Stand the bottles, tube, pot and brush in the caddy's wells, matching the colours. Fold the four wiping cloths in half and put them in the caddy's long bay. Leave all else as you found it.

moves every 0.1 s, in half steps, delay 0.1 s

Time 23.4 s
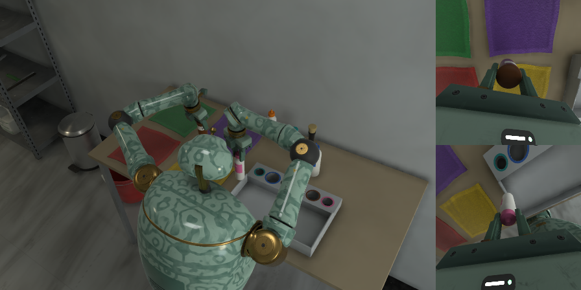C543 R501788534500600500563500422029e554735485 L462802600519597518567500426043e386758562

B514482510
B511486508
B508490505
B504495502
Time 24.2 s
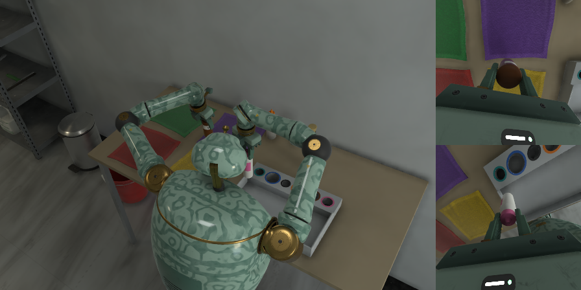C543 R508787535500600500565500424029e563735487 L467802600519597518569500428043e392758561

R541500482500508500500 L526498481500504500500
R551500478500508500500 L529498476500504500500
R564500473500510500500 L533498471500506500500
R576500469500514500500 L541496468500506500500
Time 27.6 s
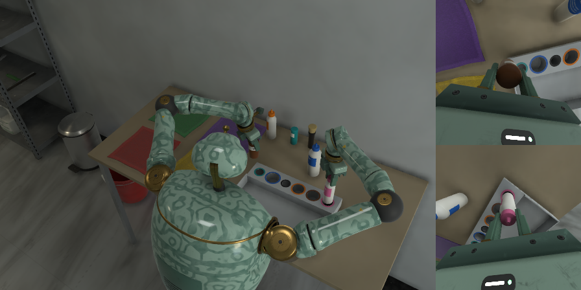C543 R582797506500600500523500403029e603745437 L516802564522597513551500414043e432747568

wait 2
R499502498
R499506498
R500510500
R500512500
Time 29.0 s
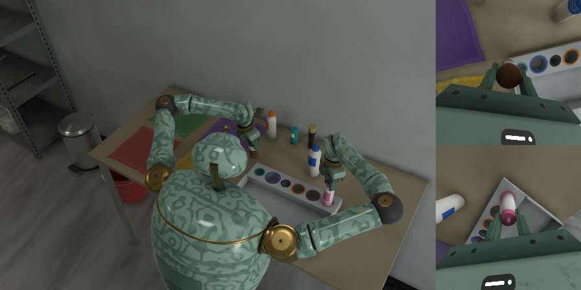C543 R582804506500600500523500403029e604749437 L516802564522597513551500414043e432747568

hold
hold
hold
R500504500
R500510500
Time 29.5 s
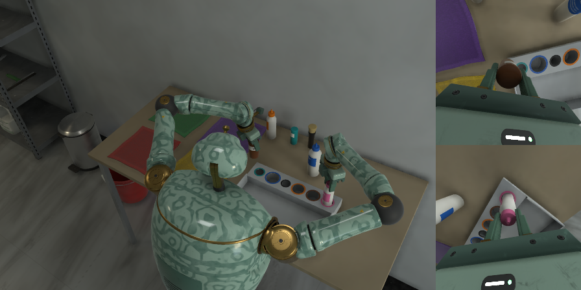C543 R582805506500600500523500403029e605749437 L516802564522597513551500414043e432747568

R499512498
R499512498
R499510498
R499506498
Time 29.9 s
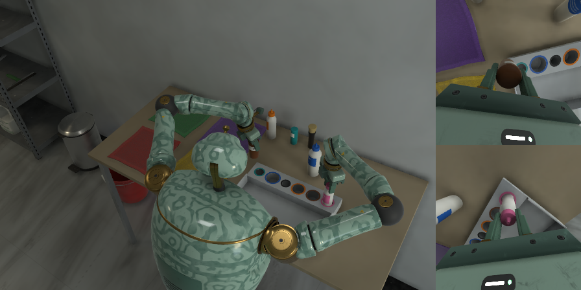C543 R582808506500600500523500403029e605750438 L516802563522597513551500414043e432747568

hold
hold
hold
R499500498500500500523
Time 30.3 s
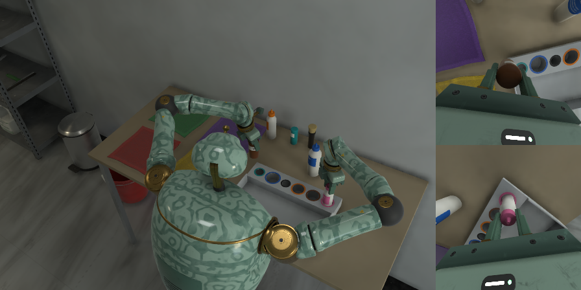C543 R582809506500600500523500403029e605751438 L516802564522597513551500414043e432747568

hold
hold
hold
hold
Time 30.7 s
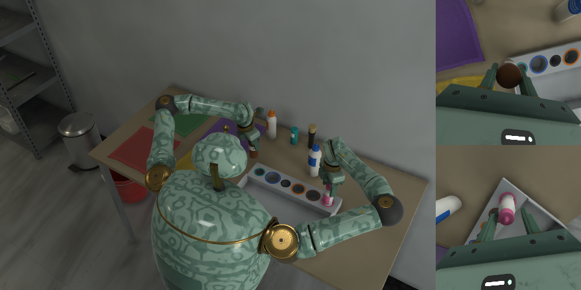C543 R582809506500600500523500403052e605751438 L516802564522597513551500414043e432747568

hold
R500498500
hold
hold
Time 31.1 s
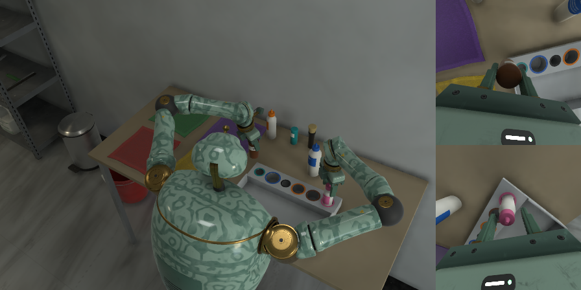C543 R582809506500600500523500403052e605751438 L516802564522597513551500414043e432747568

hold
hold
R499488498 L510498490500504500500
R499476498 L520498480500508500500
R500464497 L529500472500510500500
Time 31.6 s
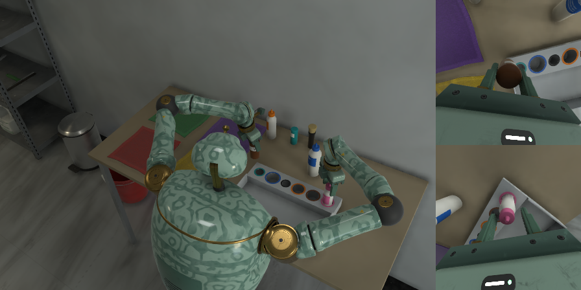C543 R582806506500600500523500403052e605750438 L518802562523597513548500412043e434747568

R500456497 L537500466500512500500
R502448496 L544500458500516500500
R506444488 L550500453499518498500
R518452470 L553500451499518498500
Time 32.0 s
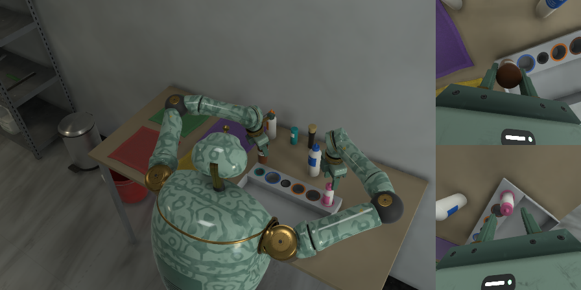C543 R583796505500600500523500403052e603745436 L527802553524597510538500407043e445746567

R529466454 L555500447502520499500
R537478446 L557500446502520499500
R537484443 L557500449500520500500
R535486442 L555502450500520500500
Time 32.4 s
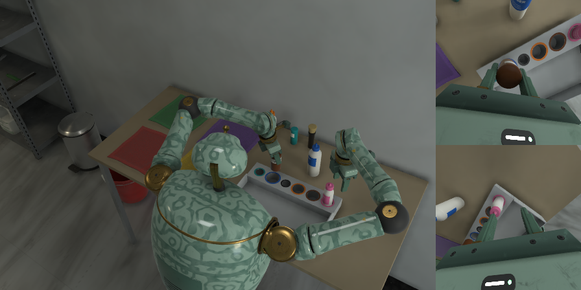C543 R590790494500600501523501403052e604745423 L540803541525597506523500403043e458747563

R537486443 L554500448499520498500
R537486443 L554500448499520498500
R536486441 L554502448502520499500
R536486441 L555504450502520499500
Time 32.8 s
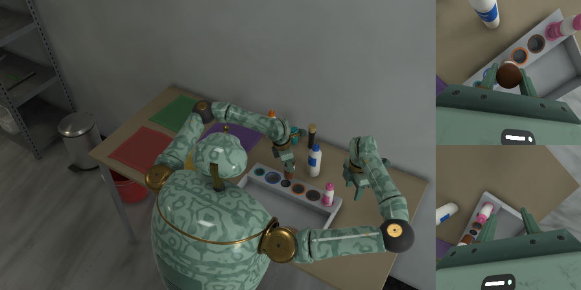C543 R598787482500600501523501403052e604748410 L552803530525597502508500400043e471749557

R536488444 L555506450500518500500
R534488448 L553510454499516498500
R533488451 L549514459500516497500
R528490457e497522475 L542514467500512497500
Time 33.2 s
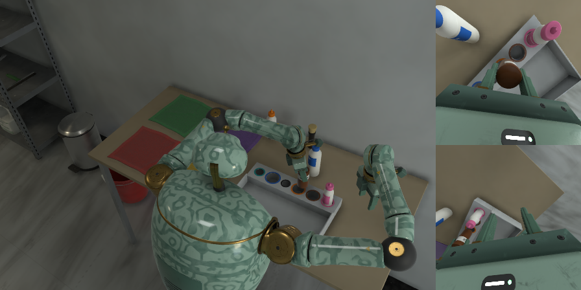C543 R606785470500600501523501403052e602752400 L564806520526597499494500400043e483753549

R521492465e499522486 L534512472500510500500
R516494474 L525508479500508500500
R510494483497500500500 L517504485
R504496492 L507502492
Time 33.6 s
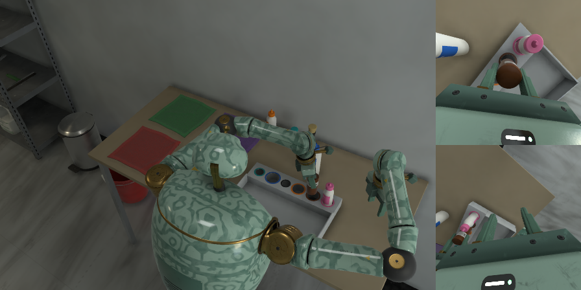C543 R610783464499600500523501403052e602756397 L570808515525597497489500401043e489756544

R500498497 L500500497500502500500
L500498500
hold
hold
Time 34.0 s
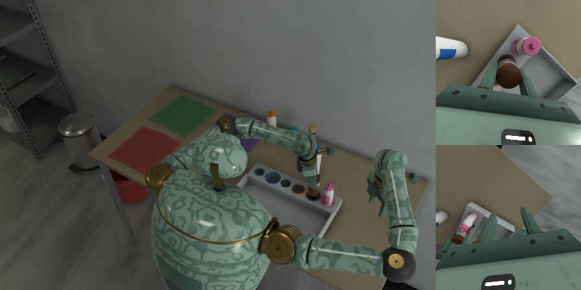C543 R610783464500600500523500403052e602755397 L571808515525597497488500401043e489757544

L498502501
L498506501
L500508500
L500508500
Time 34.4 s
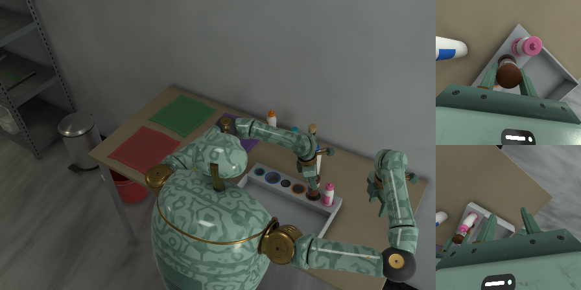C543 R610783464500600500523500403052e602755397 L571810515525597497488500401043e490758544

L499510498
L499510498
L500510500
L500510500
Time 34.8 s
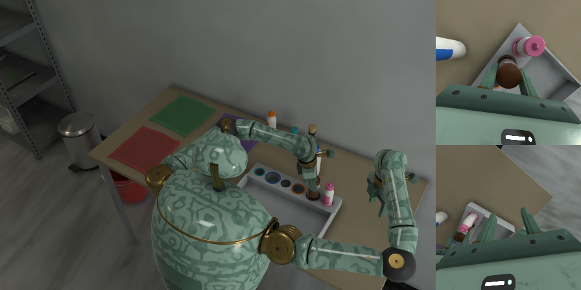C543 R610783464500600500523500403052e602755397 L571812515525597497488500401043e490759544

L499508498
L497508500
L497506500
L500504500
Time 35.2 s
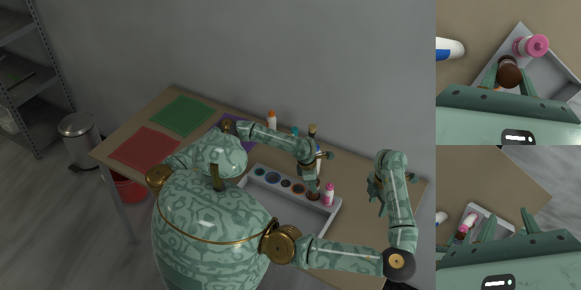C543 R610783464500600500523500403052e602755397 L571814515525597497488500401043e490760544

hold
hold
hold
L497504500
L497510500
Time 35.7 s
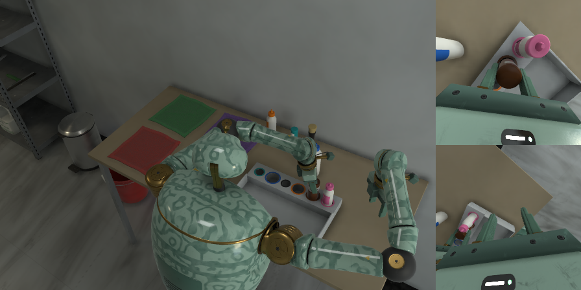C543 R610783464500600500523500403052e602755397 L571815515525597497488500401043e490761544

L499514498
L499518498
L499520498
L499520498
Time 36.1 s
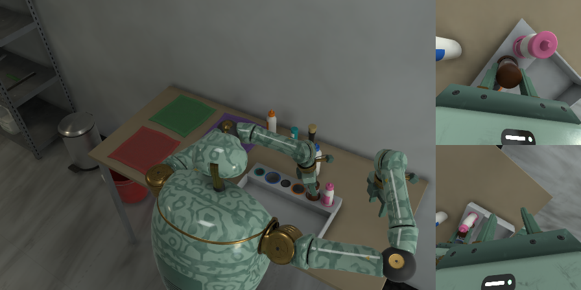C543 R610783464500600500523500403052e602755397 L571819515525597497488500401043e490763545

L499518498
L499516498
L497512500
L497508500
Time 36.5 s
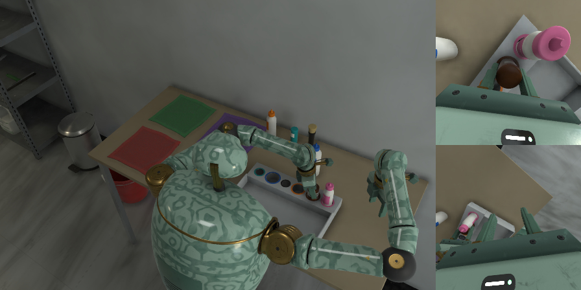C543 R610783464500600500523500403052e602755397 L571823515526597497488500401043e490766545

L499504498
hold
hold
L499502498500500500515
hold
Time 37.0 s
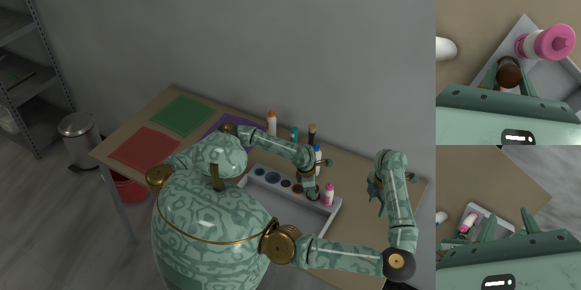C543 R610783464500600500523500403052e602755397 L571824515525597497488500401051e490766545

hold
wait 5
L498498501
hold
hold
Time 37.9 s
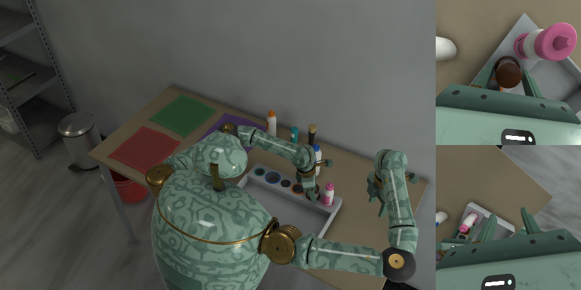C543 R610783464500600500523500403052e602755397 L571824515525597497488500401058e490766545

hold
L496486501
L493472500
L488458501e489466505
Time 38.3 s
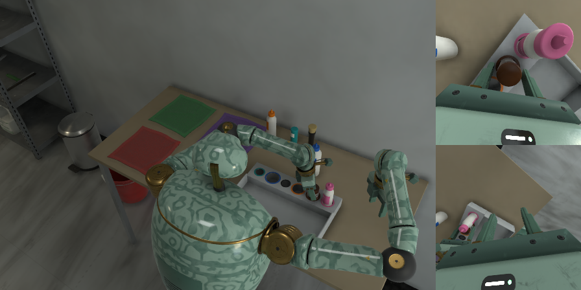C543 R610783464500600500523500403052e602755397 L570821515526597497488500401058e489764545

L484448502
L480436507
L479430518500498500500
L475438543499488498500
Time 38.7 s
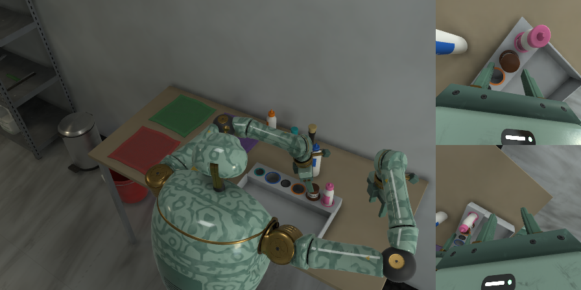C543 R610783464500600500523500403052e602755397 L566808517526597498489501401058e485755548

L472452570499478498500
L471462586502474499500
L472470587502474499500
L472472587502474499500
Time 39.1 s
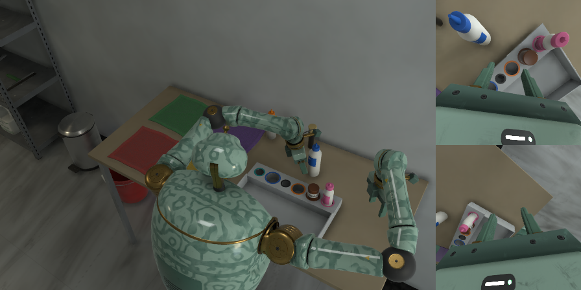C543 R610783464500600500523500403052e602755397 L561800532527596502504501400058e478750553

L472474587502474499500
L472474587500476497500
L472472587500476497500
L473472584502476499500
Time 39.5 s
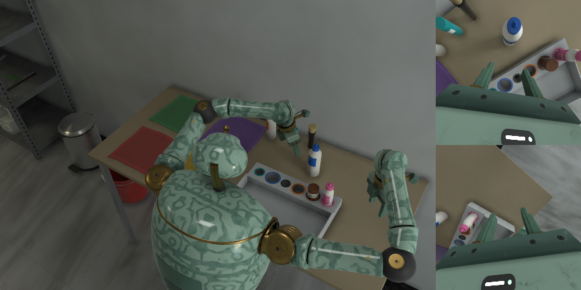C543 R610783464500600500523500403052e602755397 L554793554528596508526500403058e467747559

L473474582502476499500
L474474583503476498500
L472472587503474498500
L471472586502474499500
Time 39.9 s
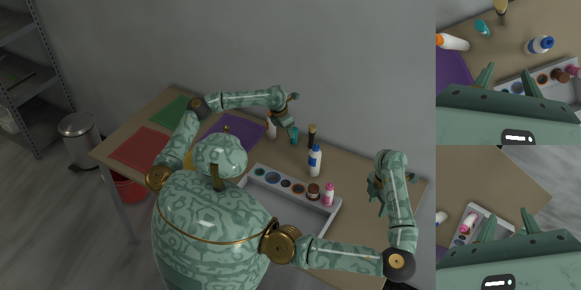C543 R610783464500600500523500403052e602755397 L549787573528595514544501410058e462746561

L471472586502476499500
L472472587503476498500
L472472587503474498500
L473474584502476499500
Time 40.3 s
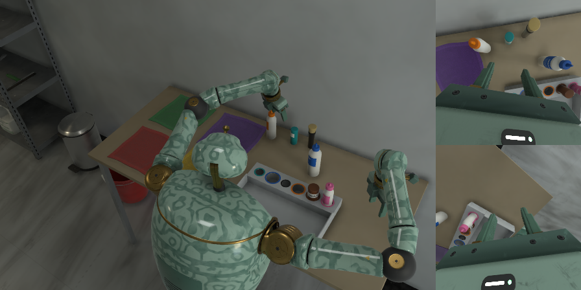C543 R610783464500600500523500403052e602755397 L543781593526595520560501420058e461745561

L473474579502476499500
L476476569503480498500
L480480557503484498500
L485484543502486499500
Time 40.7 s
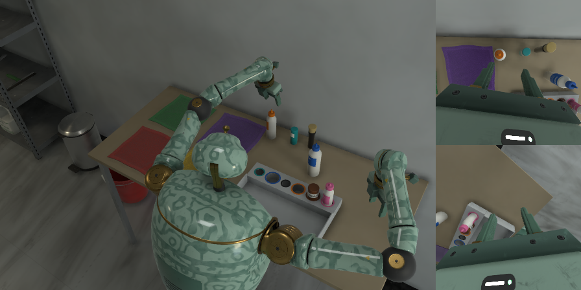C543 R610783464500600500523500403052e602755397 L538776609524594524571500430058e465745559

L489488533502490499500
L495494516
L498498504500498500500
hold
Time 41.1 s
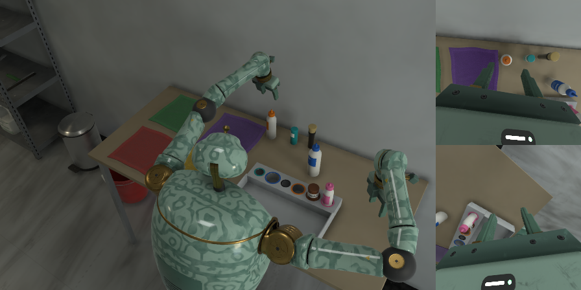C543 R610783464500600500523500403052e602755397 L536775613523594525575500433058e469745557

hold
hold
hold
R500504500e502508503 L500506500
R501520502e508532507 L503524500e497532517
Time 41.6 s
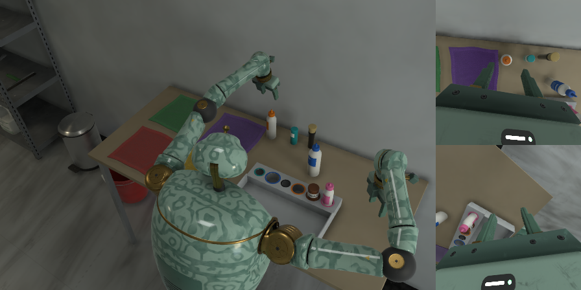C543 R610783464500600500523500403052e602756397 L537775613523594525575500434058e469746557

R501536502e508550507 L502540503e494558529
R501544502e509552506 L502544503e490566534
R499536498e508550504 L499536498e489560533
R496522495e506542505 L496518495e492544526
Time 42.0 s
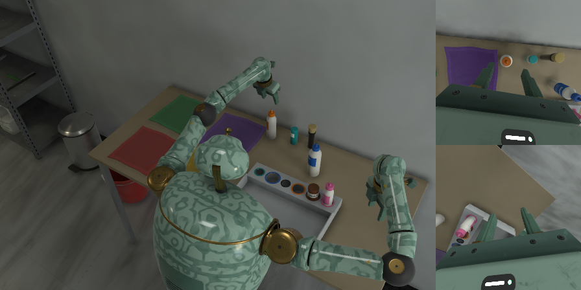C543 R611792464500600500523500403052e604767398 L537784614523594525575500434058e467759564

R496506495e504524505 L496500495e494522512
Re502508503 Le500508503
R499498498 L498496497
R499504498 L499506498
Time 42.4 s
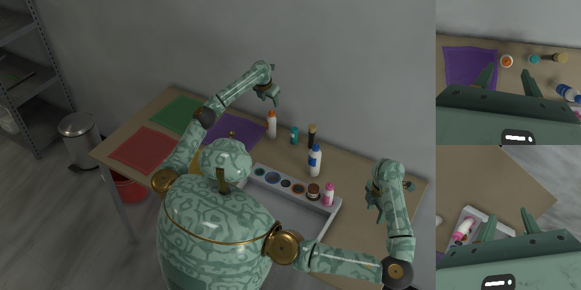C543 R610793464500600500523500403052e604770399 L537785613523594526575500434058e466762566

R500508500e501510502 L500510500e501510504
R500508500e502512503 L500510500e500514507
R499508498e501512502 L498508501e500512507
R497506500e501512502 L499506498e499510506
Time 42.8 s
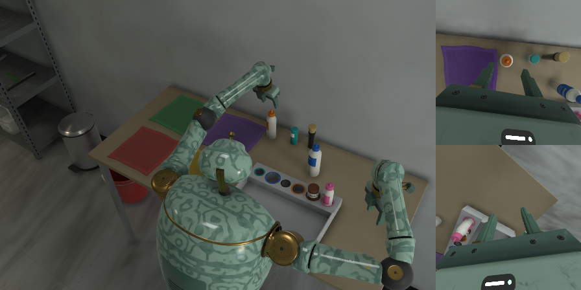C543 R610795464500600500523500403052e604773399 L537787613523594525575500434058e466765567

R497508500e502512503 L499506498e499512506
R499508498e501512502 L499508498e500514507
R500508500e501512502 L500508500e499514506
R499506498e501510502 L499506498e499510506
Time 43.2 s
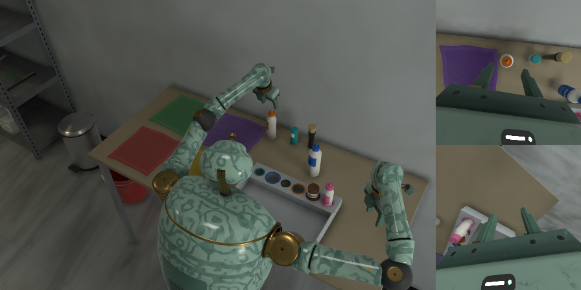C543 R610797464500600500523500403052e605775400 L537789613523594525575500434058e466768568

R499506498e501510502 L499504498e498510504
R499506498e501508502 L499504498e501510504
R499504498e503508500 L499504498
R499502498 L499504498
